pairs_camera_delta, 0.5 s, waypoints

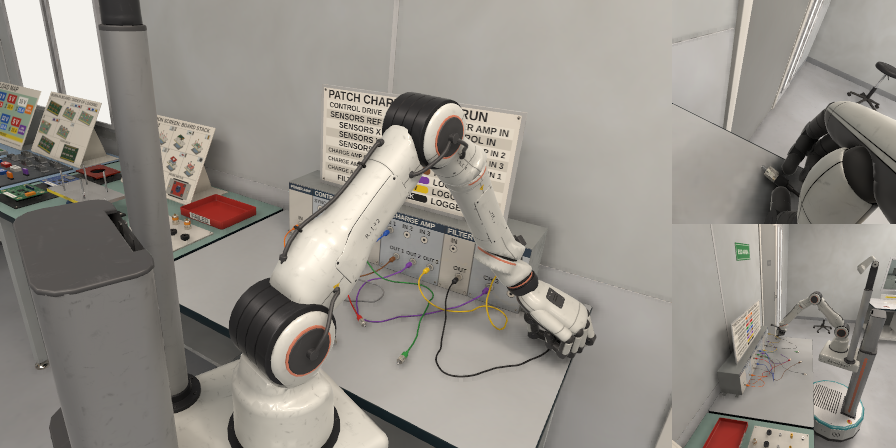R 504 277 1132, 15 79 59, 84 21 -50, 7, tips 24 46 155, 25 87 156, 9 62 105, -14 57 94, -30 55 85. Base. Camera 705, 3 -91 -41

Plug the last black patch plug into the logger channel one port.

position x=+0 y=+4 z=+2 rotation rx=+0.0 ry=+0.1 rz=-0.1 grip=-7 thumb thumb_x=+1 thumb_y=+8 thumb_z=-3 index index_x=+2 index_y=-8 index_z=-3 middle middle_x=+0 middle_y=+0 middle_z=-4 ring ring_x=+0 ring_y=+0 ring_z=-4 little little_x=+0 little_y=+1 little_z=-3 | base forward=+0 left=+0 turn_left=+0.0
